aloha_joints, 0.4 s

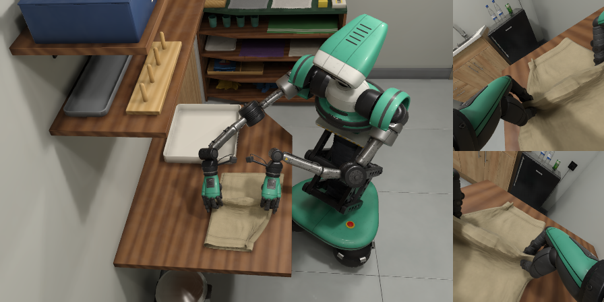R joints 76 23 -41 49 70 -68 -24, 715 -170 51, -7 14 -99, 81 59 2, 5, tips 16 29 124, 21 46 124, 4 51 123, -12 48 120, -28 88 109. L joints 61 -1 -50 83 -2 -103 83, 604 -25 50, 12 -11 -99, -80 -59 -3, 4, tips 17 -32 123, 22 -48 125, 4 -53 122, -13 -48 122, -27 -85 110. Torso joints 176. Base. Camera 1484 718 1552, -48 -51 -71, -67 74 -7
[1.062, -0.013, -0.880, 1.443, -0.031, -1.794, 1.447, 0.04, 0.017, -0.032, 0.123, 0.022, -0.048, 0.125, 0.004, -0.053, 0.122, -0.013, -0.048, 0.122, -0.027, -0.085, 0.110, 1.333, 0.397, -0.719, 0.849, 1.230, -1.178, -0.426, 0.05, 0.016, 0.029, 0.124, 0.021, 0.046, 0.124, 0.004, 0.051, 0.123, -0.012, 0.048, 0.120, -0.028, 0.088, 0.109, 0.176, 0.000, 0.000, 0.000]

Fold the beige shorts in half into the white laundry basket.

[1.099, -0.024, -0.869, 1.467, -0.037, -1.844, 1.423, 0.00, 0.019, -0.058, 0.113, 0.019, -0.031, 0.116, 0.005, -0.052, 0.122, -0.012, -0.048, 0.121, -0.027, -0.085, 0.110, 1.346, 0.420, -0.701, 0.910, 1.232, -1.209, -0.390, 0.00, 0.019, 0.058, 0.112, 0.019, 0.031, 0.117, 0.005, 0.048, 0.121, -0.012, 0.047, 0.120, -0.027, 0.088, 0.109, 0.176, 0.000, 0.000, 0.000]
